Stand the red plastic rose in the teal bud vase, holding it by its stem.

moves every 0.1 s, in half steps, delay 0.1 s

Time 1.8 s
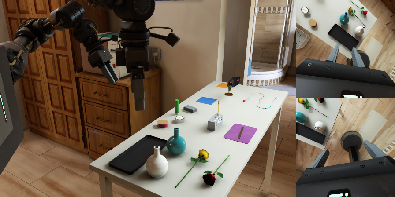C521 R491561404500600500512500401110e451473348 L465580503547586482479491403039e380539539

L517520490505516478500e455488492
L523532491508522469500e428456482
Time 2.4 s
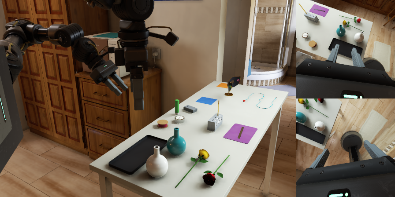C521 R491560404500600500512500401110e451473348 L477592499569568476453517413039e371537537

L583556467540532473500
L586552461541530481500
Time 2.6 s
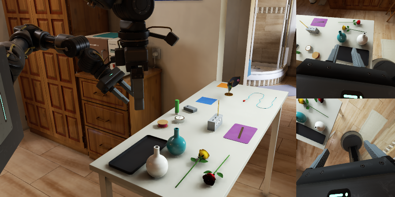C521 R491561404500600500512500401110e451473348 L485598496573564477446534423039e379544539

L588548459542530487500
L586542459543528496500
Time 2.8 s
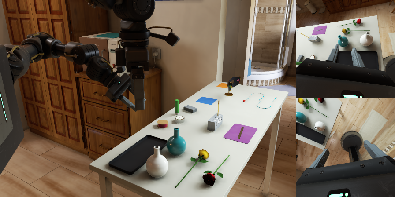C521 R491561404500600500512500401110e451473348 L494604491574564479440548436039e390554540

L588542457542526502500
L588540457542526506500
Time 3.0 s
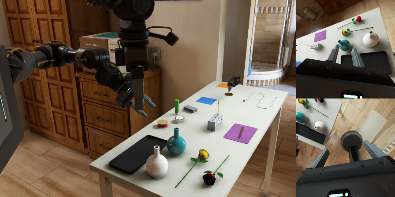C521 R491561404500600500512500401110e451473348 L504608487572567481434557451039e405563538

L589538455541526510500e646544453
L587536455539526513500e643522444
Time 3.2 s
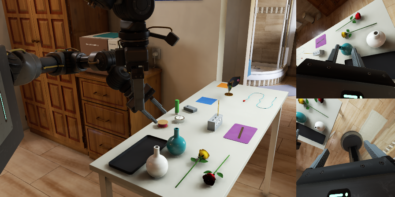C521 R491561404500600500512500401110e451473348 L513612482568572485428561466039e419568533

L587536453540528517500e644508433
L585538455538528519500e635500423
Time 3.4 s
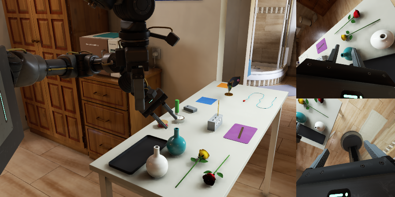C521 R491561404500600500512500401110e451473348 L523616477562578489422560484039e435569526

L585536455536528521500e624490418
L583538455535530523500e621470407
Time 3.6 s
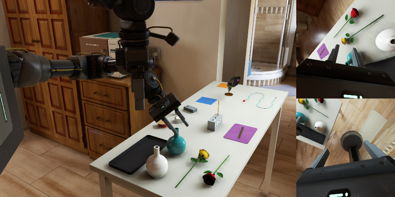C521 R491561404500600500512500401110e451473348 L532620473555583493417555500039e448568517

L582538457535532523500e615468394
L582542459533532523500e604476383
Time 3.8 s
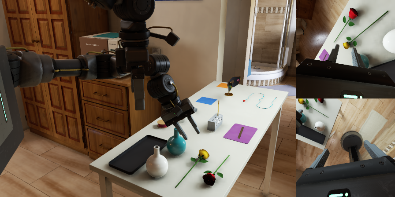C521 R491561404500600500512500401110e451473348 L541624468547588498413547517039e460565506

L576546458531532522500
L566546462528532520500
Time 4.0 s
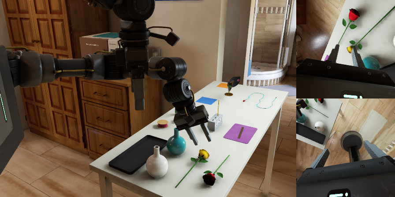C521 R491561404500600500512500401110e451473348 L550629463540592503413537533039e471562493

L552546471522528515500
L537540481515522510500
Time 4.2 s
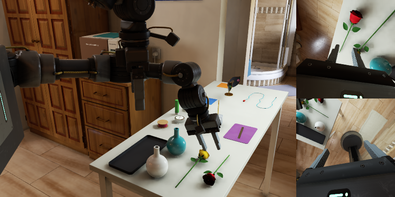C521 R491561404500600500512500401110e451473348 L556634460534594507415528545039e477561480

L522532489510516503500
L511520495
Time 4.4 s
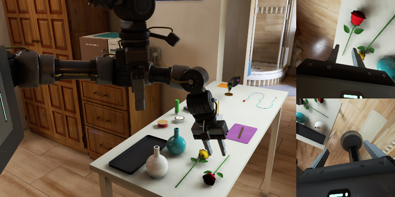C521 R491561404500600500512500401110e451473348 L558637459533594509418524552039e479562474

L502510498500502500500
hold
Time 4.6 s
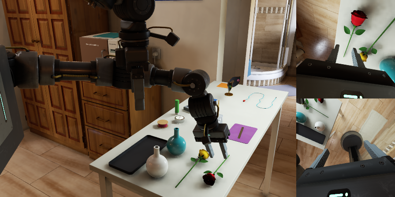C521 R491561404500600500512500401110e451473348 L559638459533594508418524553039e479562473

L498502500500500500500
hold
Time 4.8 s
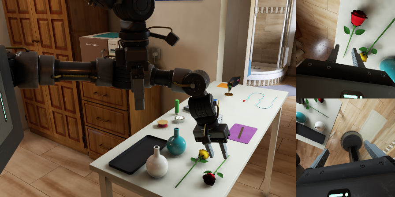C521 R491561404500600500512500401110e451473348 L559638459533594508419524553039e479563473

hold
L500520500500500500478
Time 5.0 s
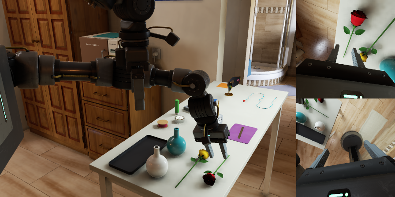C521 R491561404500600500512500401110e451473348 L559638459533594509419524553039e479563473

L500542500
L498554498
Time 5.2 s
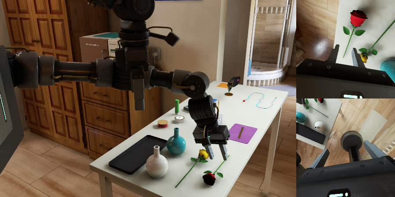C521 R491561404500600500512500401110e451473348 L558643459533594509418524553036e479565472

L500550498
L500540498
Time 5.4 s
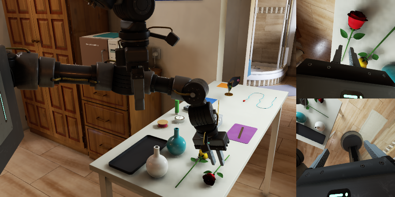C521 R491561404500600500512500401110e451473348 L559649459533594508418524553017e479568470

L500526500
L500514500
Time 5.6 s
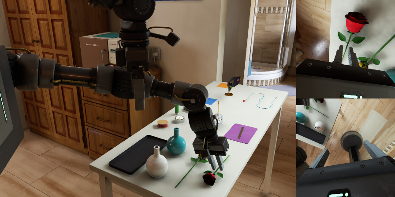C521 R491561404500600500512500401110e451473348 L559651459533594508418524553017e479570469

hold
L500498500
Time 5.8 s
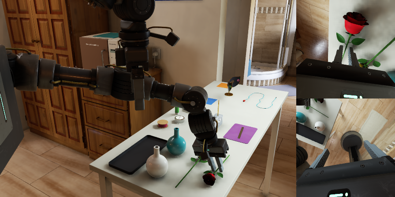C521 R491561404500600500512500401110e451473348 L559652459533594508419524553017e479570469

L500498500500500500482
hold
hold
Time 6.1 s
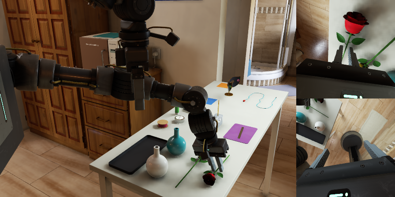C521 R491561404500600500512500401110e451473348 L559652459533594508419524553017e479570469

hold
hold
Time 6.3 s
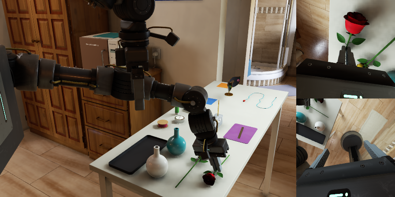C521 R491561404500600500512500401110e451473348 L559652459533594508419524553003e479570469

hold
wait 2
L500474500498498498500
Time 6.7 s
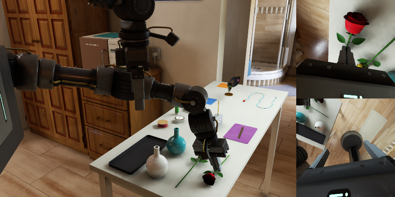C521 R491561404500600500512500401110e451473348 L559652459533594508419524553003e479570469

L498446500494494497500
L496420503487488492500
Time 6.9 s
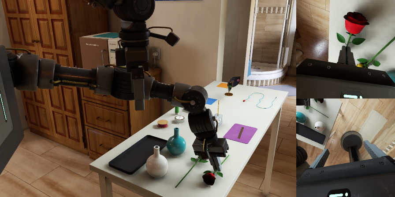C521 R491561404500600500512500401110e451473348 L559648459534594508418525552003e479568473

L491408507479484489500
L488398515474478486500
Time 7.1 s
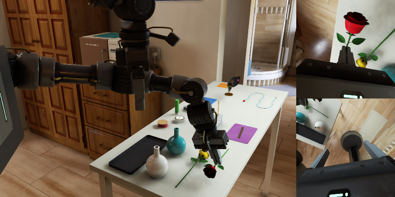C521 R491561404500600500512500401110e451473348 L558639459537593505417531546003e476564481

L481398520470474486500
L474400525465472487500
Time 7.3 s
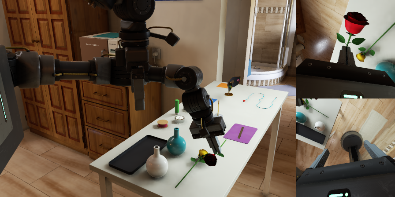C521 R491561404500600500512500401110e451473348 L557629460542591499415539535003e472562490

L468404530461472487500
L461410537457472486500e433492592
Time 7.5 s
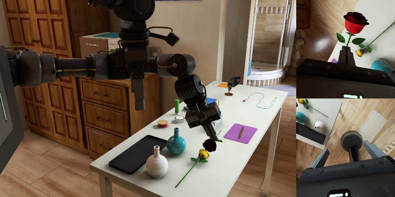C521 R491561404500600500512500401110e451473348 L554618463547588492414547520003e466561499

L456414545453470488500e421494594
L451422550449470489500e411506589
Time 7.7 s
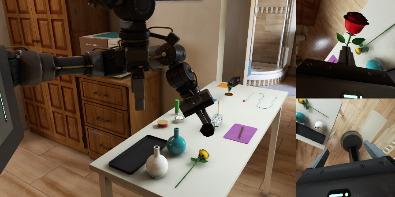C521 R491561404500600500512500401110e451474348 L549608468553584484416554503003e458560510

L446430553447470491500
L442440557443472492500
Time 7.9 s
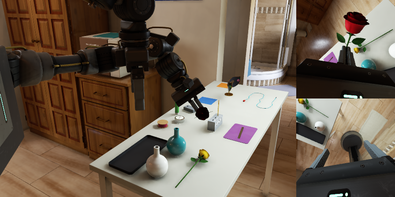C521 R491560404500600500512500401110e451473348 L544600473558578475418555483003e448561518

L440450557438472496500
L444462553436474497500
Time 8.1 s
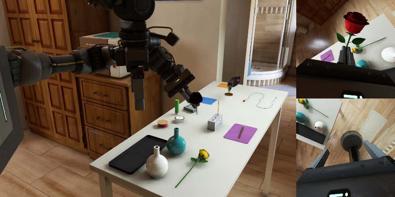C521 R491561404500600500512500401110e451473348 L538594479563570466423552463003e437564526

L449472550436478499500
L458486543437480502500
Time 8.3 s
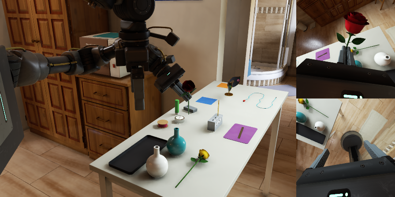C521 R491561404500600500512500401110e451473348 L532590485567560457427541445003e426566531

L467496534439484502500
R500500498 L477504521447488503500
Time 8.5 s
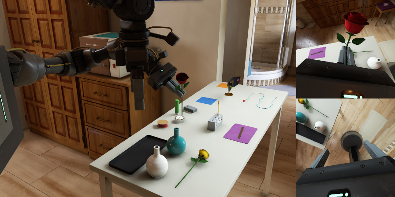C521 R491561404500600500512500401110e451473348 L528589489570550449431526432003e417569534

L486508512455492504500
L495510505467494504500
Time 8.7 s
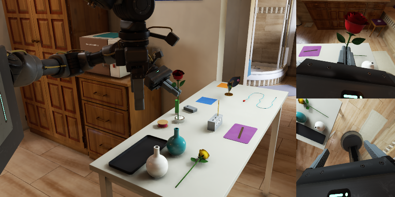C521 R491561404500600500512500401110e451473348 L525590491571541443434512426003e413571534

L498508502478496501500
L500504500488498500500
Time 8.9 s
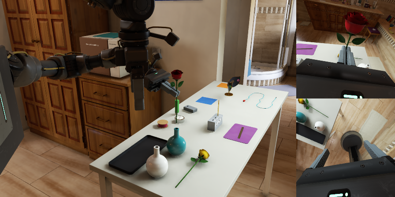C521 R491561404500600500512500401110e451473348 L525591492572536440435503424003e411573534

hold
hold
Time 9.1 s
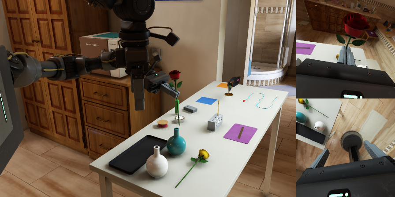C521 R491561404500600500512500401110e451473348 L525591492572534439435500424003e411573534

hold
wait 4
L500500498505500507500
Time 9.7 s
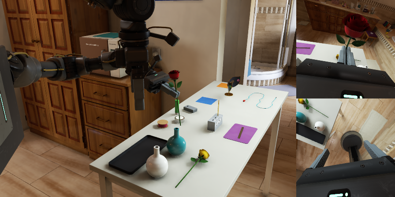C521 R491561404500600500512500401110e451473348 L525591492572534439435500424003e411573534

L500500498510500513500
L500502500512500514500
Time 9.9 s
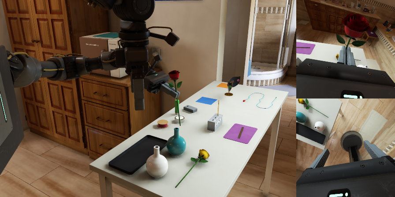C521 R491561404500600500512500401110e451473348 L525591492571538440435500424003e413572534

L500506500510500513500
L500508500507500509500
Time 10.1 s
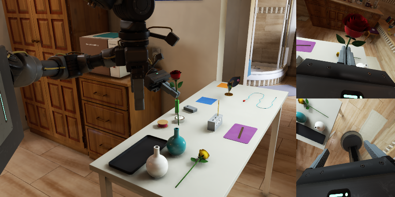C521 R491561404500600500512500401110e451473348 L525592492569544442435500424003e415570534

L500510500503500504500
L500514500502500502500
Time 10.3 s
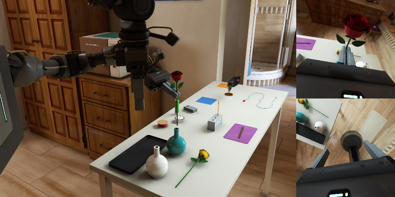C521 R491561404500600500512500401110e451473348 L525593492567547443435500424003e416570534

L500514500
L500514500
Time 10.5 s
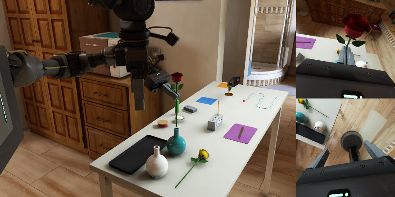C521 R491561404500600500512500401110e451473348 L525594492567547443435500424003e416571534

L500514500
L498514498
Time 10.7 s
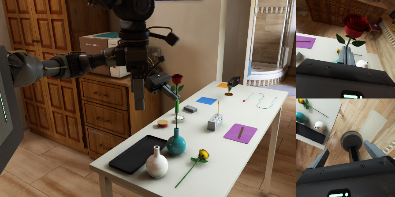C521 R491561404500600500512500401110e451473348 L525596492567547443435500424003e416571533

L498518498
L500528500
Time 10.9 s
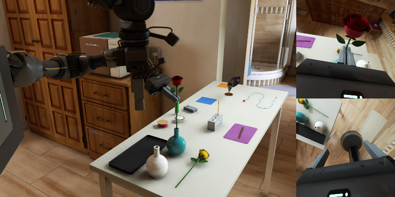C521 R491561404500600500512500401110e451473348 L525597492567547443435500424003e416572533

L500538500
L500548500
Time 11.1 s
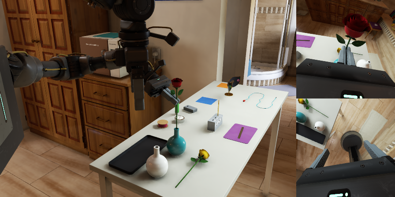C521 R491561404500600500512500401110e451473348 L525601492567547443435500424003e416574533

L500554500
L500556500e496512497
